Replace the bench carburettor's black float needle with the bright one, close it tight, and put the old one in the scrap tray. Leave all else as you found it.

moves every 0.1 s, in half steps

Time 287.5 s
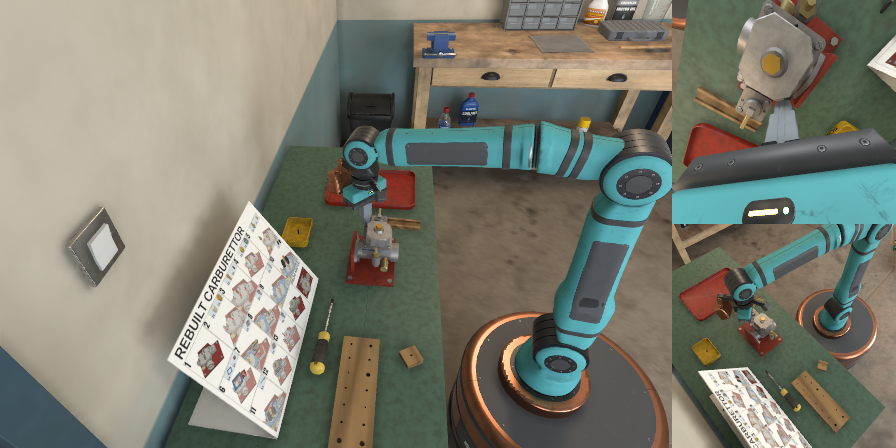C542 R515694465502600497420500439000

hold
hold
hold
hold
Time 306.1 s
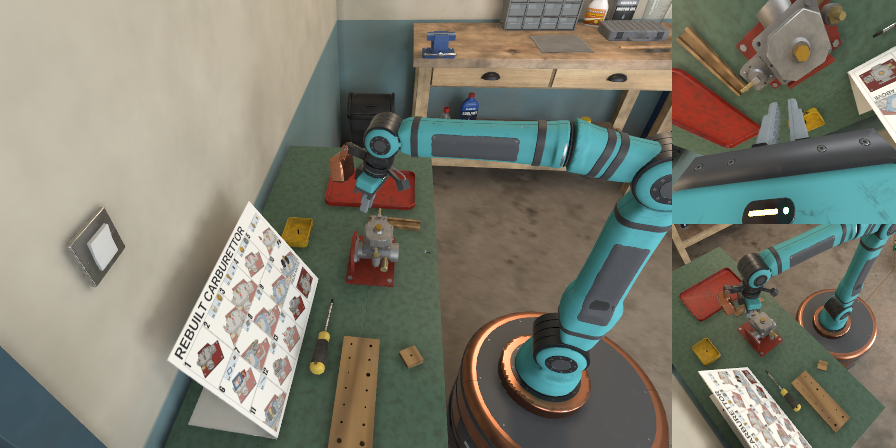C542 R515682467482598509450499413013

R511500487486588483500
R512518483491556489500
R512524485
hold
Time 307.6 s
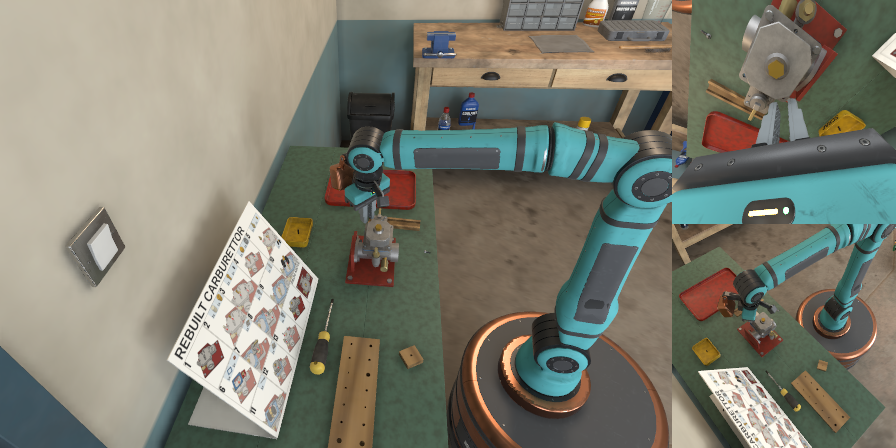C542 R516690464501599512419508442013

R502524504
R502520504
R502514500
R504510498
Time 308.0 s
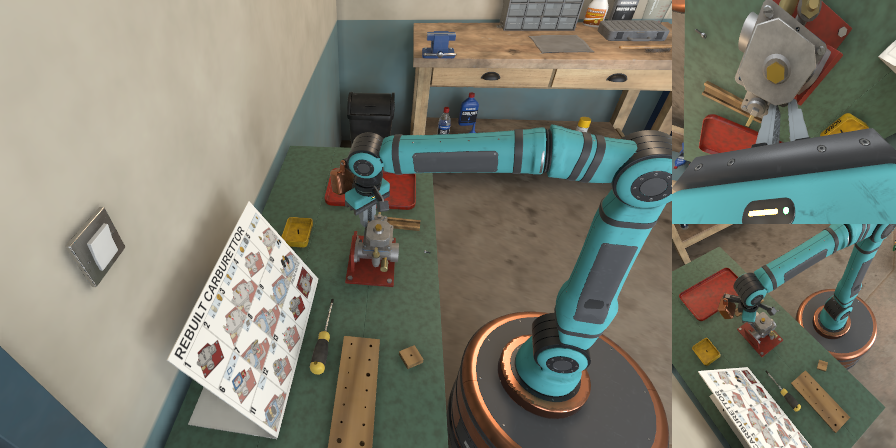C542 R516693465501599512419508442013

R506506497
R504504498
R504502500
R502502500
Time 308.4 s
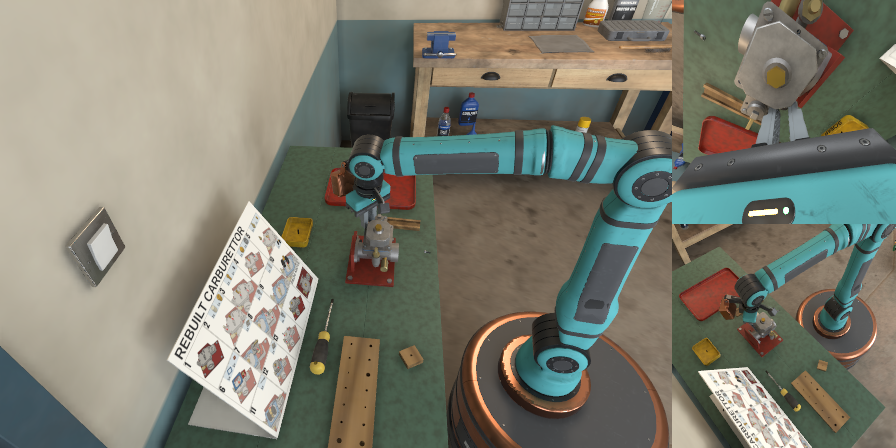C542 R516695464501599512419508442013

hold
hold
hold
hold
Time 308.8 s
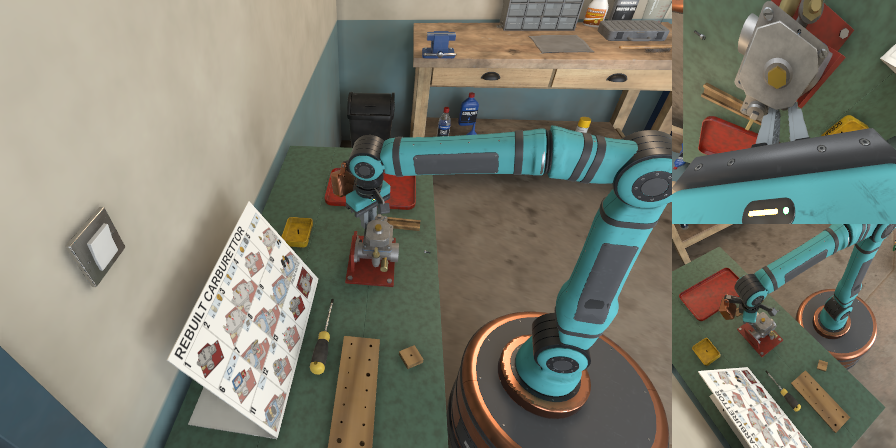C542 R516695464501599512419508442013

hold
hold
hold
hold
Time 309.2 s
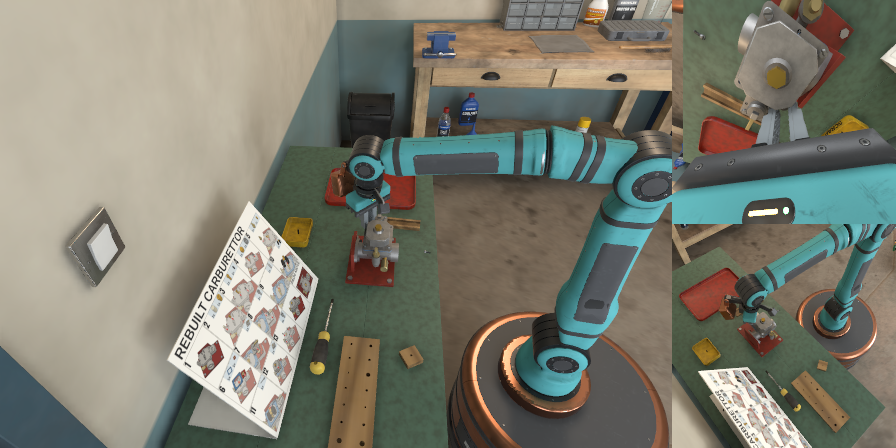C542 R516695464501599512419508442013

hold
hold
hold
hold
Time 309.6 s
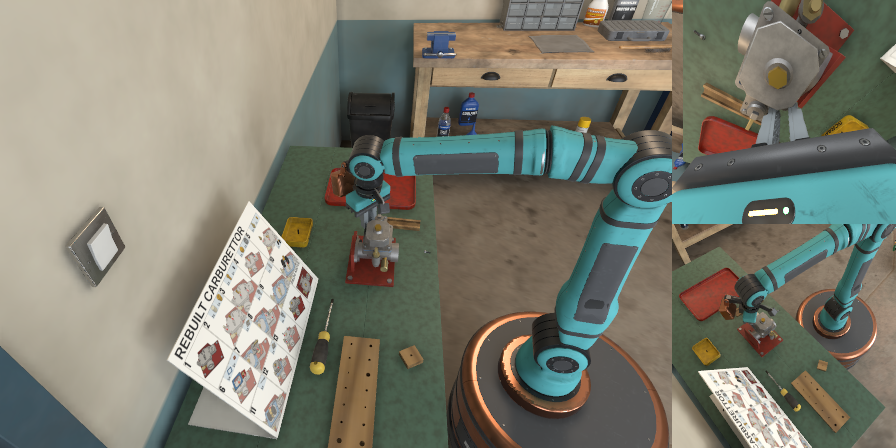C542 R516695464501599512419508442013

hold
hold
hold
hold
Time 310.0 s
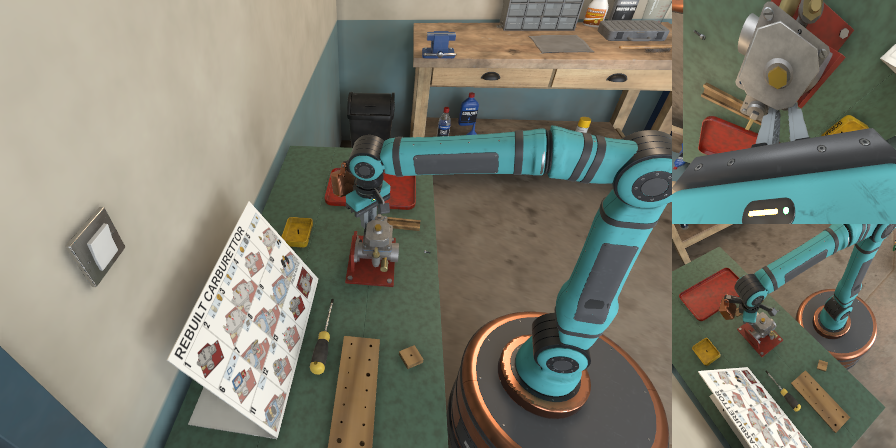C542 R516695464501599512419508442013

hold
hold
hold
R502498498
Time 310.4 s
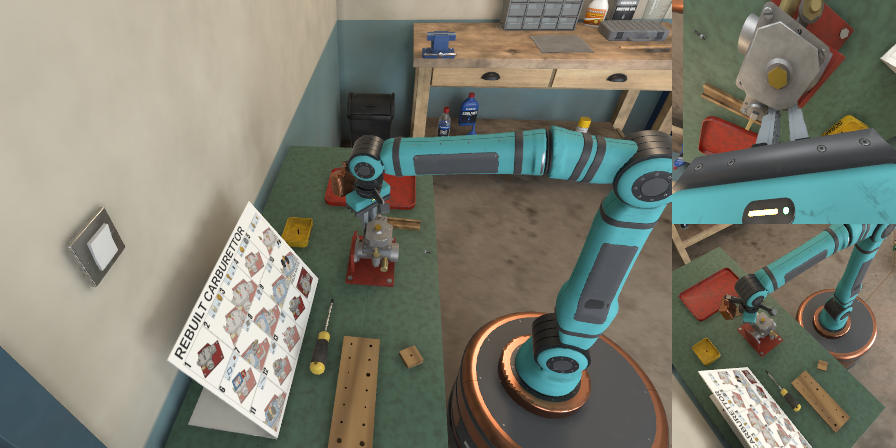C542 R516695464501599512419508442013

hold
R500498498
R500498498500500500497
hold
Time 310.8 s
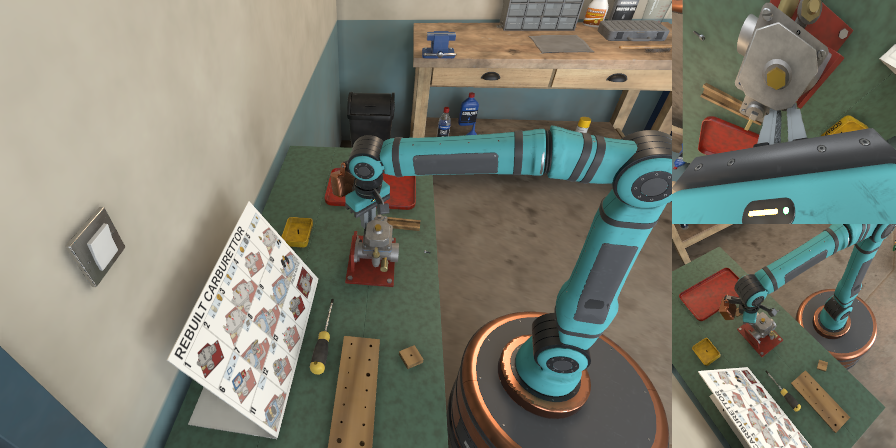C542 R516695464501599512419508442010

R502498500500500500497
hold
hold
hold
hold
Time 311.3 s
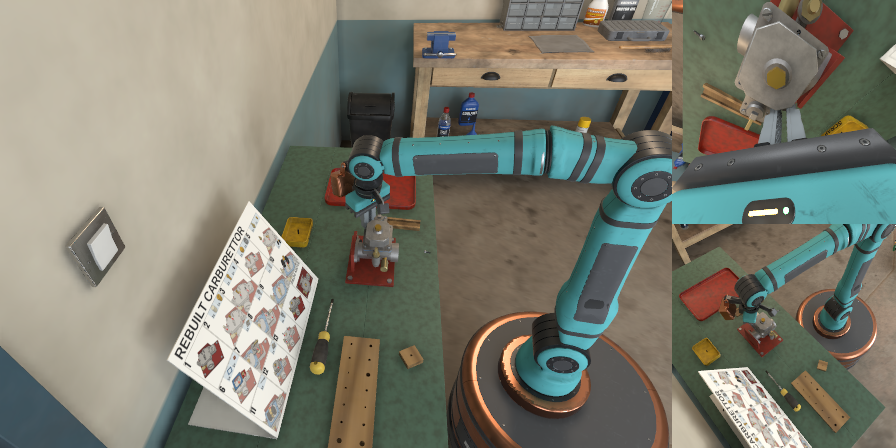C542 R516695464501599512419508442009

hold
hold
hold
R502498500504500504500
